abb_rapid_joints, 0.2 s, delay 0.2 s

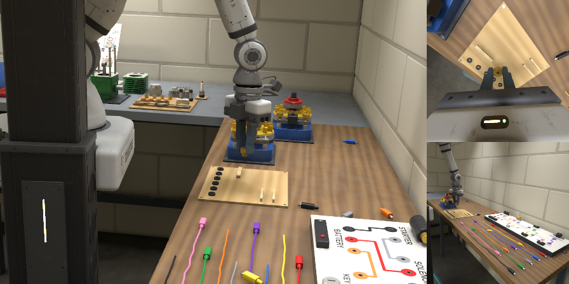R joints 86 27 129 0 24 -39, 85 -401 84, 0 0 -100, -74 -68 0, 20. Torso joints 548. Base. Camera -1195 -299 473, 96 -2 -28, -1 -100 4
MoveAbsJ [86.3,27.3,128.9,-0.2,23.8,-38.6], vmax, fine, tool0;
g_MoveTo 20.0;
Set_torso [548.3];
Set_base [0.0,0.0,0.0];

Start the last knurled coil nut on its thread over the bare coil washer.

MoveAbsJ [76.9,27.6,121.4,-0.2,30.9,-46.9], vmax, fine, tool0;
g_MoveTo 0.0;
Set_base [-0.1,0.0,0.0];
